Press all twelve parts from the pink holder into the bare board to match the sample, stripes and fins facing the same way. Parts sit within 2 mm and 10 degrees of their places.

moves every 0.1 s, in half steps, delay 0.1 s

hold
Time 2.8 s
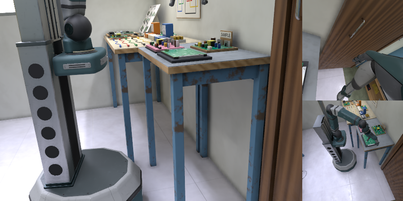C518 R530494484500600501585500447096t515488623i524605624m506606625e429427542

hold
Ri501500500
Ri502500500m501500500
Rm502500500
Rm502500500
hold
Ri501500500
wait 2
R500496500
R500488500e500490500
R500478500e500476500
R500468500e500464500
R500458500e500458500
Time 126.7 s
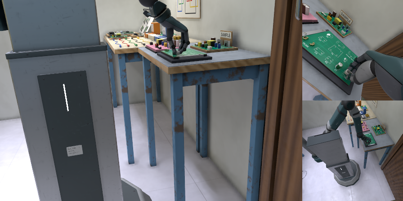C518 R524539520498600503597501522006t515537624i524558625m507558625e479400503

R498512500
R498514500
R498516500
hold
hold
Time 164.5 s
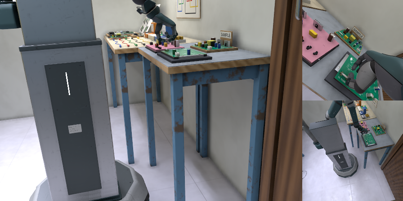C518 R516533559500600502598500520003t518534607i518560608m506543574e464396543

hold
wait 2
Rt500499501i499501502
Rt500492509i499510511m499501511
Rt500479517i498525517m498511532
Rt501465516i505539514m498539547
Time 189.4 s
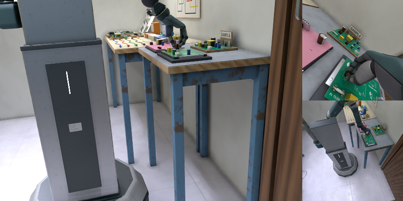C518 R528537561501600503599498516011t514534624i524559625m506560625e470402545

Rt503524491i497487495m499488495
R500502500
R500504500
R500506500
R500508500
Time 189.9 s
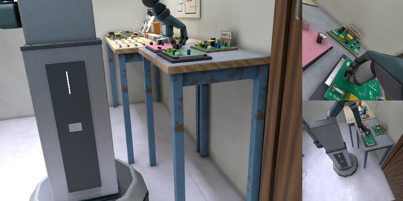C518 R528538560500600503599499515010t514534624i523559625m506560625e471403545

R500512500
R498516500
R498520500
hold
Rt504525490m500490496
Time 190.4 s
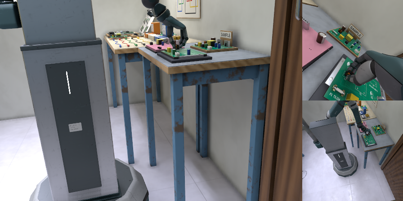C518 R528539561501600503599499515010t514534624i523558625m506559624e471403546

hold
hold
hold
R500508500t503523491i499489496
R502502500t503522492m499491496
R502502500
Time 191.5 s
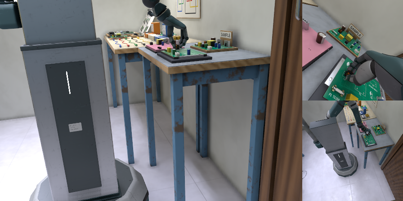C518 R528538560500600503599500515010t515534624i524559626m506560625e471403545

R500500502t503524491i497488495m499490495
R500498502t503525490i497487495m499489495
R498496502
hold
hold
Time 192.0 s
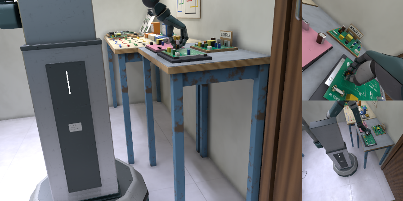C518 R528537561500600503599499515010t514534624i523559626m506560625e470402545

R500502500500500500500
R500504500
R500508500
R498510500
R498512500
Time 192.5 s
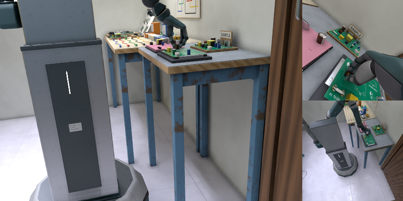C518 R528538561500600503599499515010t515534624i523559625m506560625e471403545

R498516500
R498520500
R498520500
hold
hold
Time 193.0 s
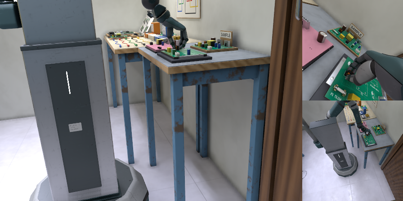C518 R528540561501600503599499515010t515534624i523559625m506560624e472404546

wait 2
R498516500t504529487i498485494m500487494
R500520500t504530487
R500522500t504530486
R498524500t504531486
R498526500
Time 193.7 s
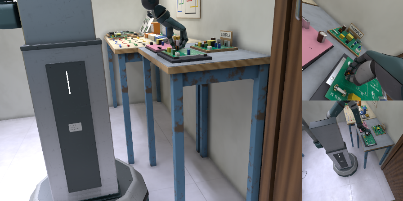C518 R528540561501600503599498515009t515534624i525558625m507559624e472405546

R498526500
R498526500
hold
R498522500
R498518500
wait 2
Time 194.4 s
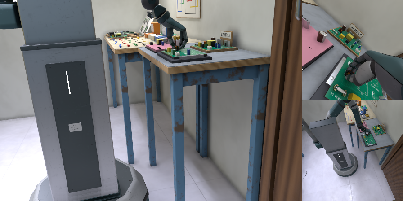C518 R528540561501600503599498515009t515534624i525558625m507559623e472405546

hold
R500510500t502516495i498493498m499494498
R502502502t499500500i500499500m500499500
R502502502t500498500i500502500m500502500
R500500500t500496500i500504500m500504500
R500492500m500504500
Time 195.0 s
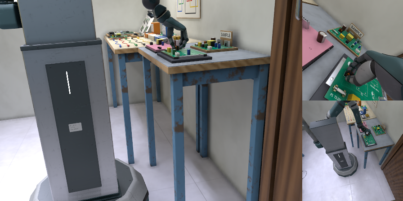C518 R528540561500600503599499515015t515530624i525560625m507561624e472404546

R500480500
R500466500i500503500m500500501
R500458500m500501501
R500460500
R498470500i499501500
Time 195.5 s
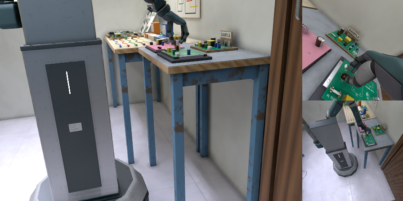C518 R528531561500600503599499515020t515529624i525564625m506564625e466398545

R500484500
R500494500m500501500
hold
hold
B501500500
B509500500
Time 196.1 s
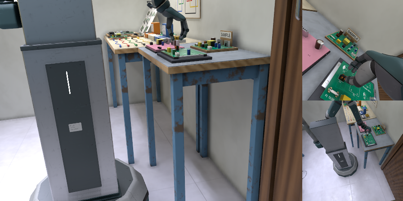C518 R528529561500600503599499515021t515529624i524564625m507565625e465397544

B523500500
B534500500
B532500500
B520500500
hold
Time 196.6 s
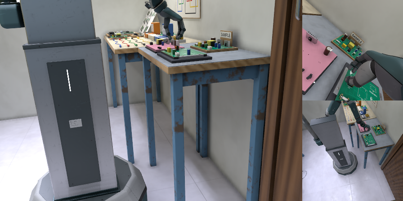C518 R525529574500600502599499515021t515529624i524564625m507565625e461397557

hold
hold
hold
hold
hold
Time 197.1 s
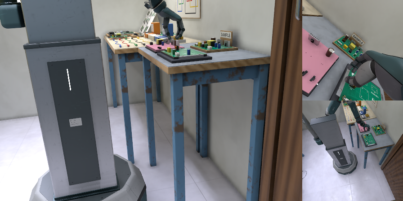C518 R525529573500600503599499515021t515529624i524564625m507565625e462397557

R505500517502498500500t500495500i500505500m500505500
R510500539504496501500
R514500560506496501500i500505500
R517500573508496502500
R520500582508496502500
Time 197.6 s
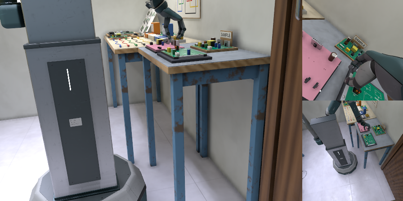C518 R528529584499600507598500518030t515524624i524570625m507570625e462398561

R520502582508496502500
R516508569508496502500
R512514551506498501500
R506522530
R501526513
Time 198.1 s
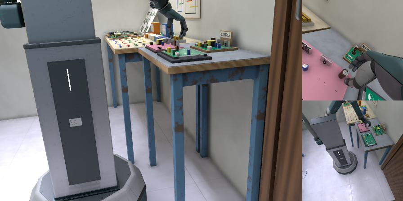C518 R531532599497599512598500520031t515524624i524570625m507570625e465403568

R499524504
R498518502
R500512500
R500508500
hold
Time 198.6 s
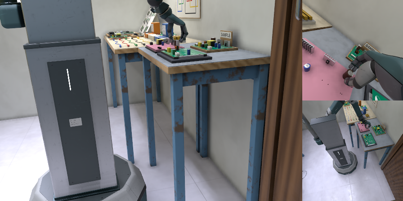C518 R531537600497599512598500520031t515524624i524570625m507570625e468406570

hold
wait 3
Rt501505500i500495500m500496500
hold
Ri500495500m500496500
Rt500504500i500495500m500496500
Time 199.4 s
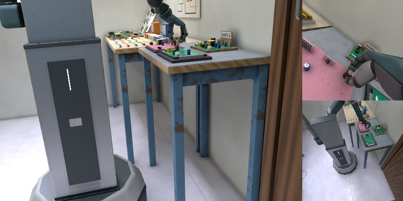C518 R531537600497599512598500520022t515528624i524566625m507566625e468406570

Rt500504500i500495500m500496500
Rt500499500i500500499m500496500
Ri500501500m500495500
Rt501507498i499495499m500498499
Rt501516496i499491498m500496498
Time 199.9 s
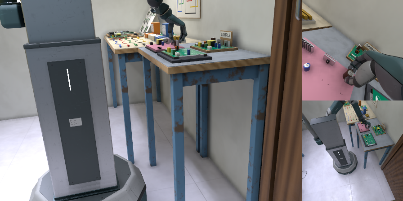C518 R531537600498599512598500520020t515528624i524564625m507562625e468406570

Rt501513497i499493498m500498498
R500498500t501513496i499493498m499496498
R500494500t502513496i499492498
R500484500
R500472500
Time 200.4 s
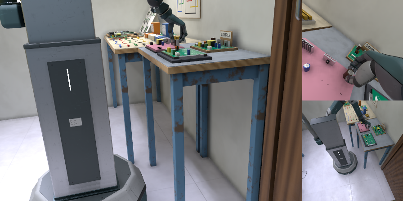C518 R531535600497599512598500520017t515531624i524564626m506562624e467405569

R500460500
R498454500
R498458500
R500466500
R502478502493492503500
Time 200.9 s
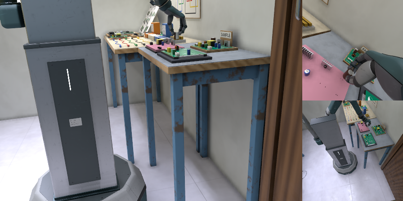C518 R531525600498599512598500520017t515531624i524564626m506562624e461399567

R503486505480476506500
R503492507465454509500
R500492508454434513500
R500492510452422516500i498490497
R500492510453418519500
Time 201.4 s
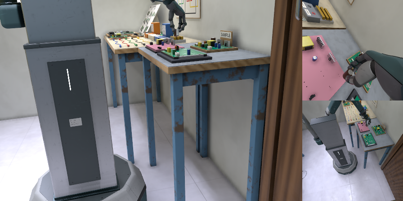C518 R531523600491597478579520558017t515531624i524564626m506562624e461400569

R498494508457414522500
R497496505461412522500
R497496505466410524500t502513496i498489496m500495498
R497498505472410527500t502515496i498488496m500494498
R495498503476410528500t502517495i498487496
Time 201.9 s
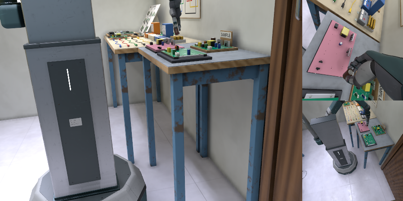C518 R531521600508582443503557582017t515531624i524563626m506561624e466407575

R496500501481410531500i498488496
R496500499485412532500
R496502497491412535500
R497502495494414538500
R499504496500414541500
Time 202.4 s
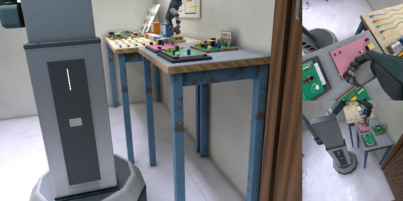C518 R531521600527581448436555554016t515531624i524563626m506562625e471416579

R501504496505418542500
R501506496509420545500
R501506496514422548500
R503508496518426549500
R502508498521436545500
